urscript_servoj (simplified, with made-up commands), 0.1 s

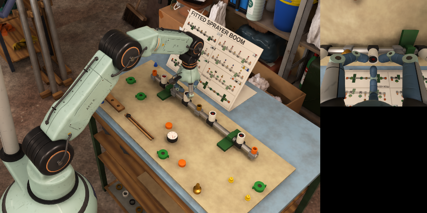R joints -3 40 71 0 61 -57, 600 29 87, 0 0 -100, 50 87 0, 26, tips 0 -21 133, 18 10 132, -18 10 133. Torso joints 280. Base. Camera -193 -727 1104, 46 54 -71, 76 -65 0
servoj([-0.0485, 0.6997, 1.2353, -0.0077, 1.0723, -0.9939])
rq_move(209)
set_thumb([0.000, -0.021, 0.133])
set_index([0.018, 0.010, 0.132])
set_middle([-0.018, 0.010, 0.133])
set_torso([0.280])
set_base([0.000, 0.000, 0.0000])

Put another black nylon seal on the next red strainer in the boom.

servoj([-0.0494, 0.6750, 1.2674, -0.0079, 1.0649, -0.9929])
set_middle([-0.019, 0.010, 0.133])
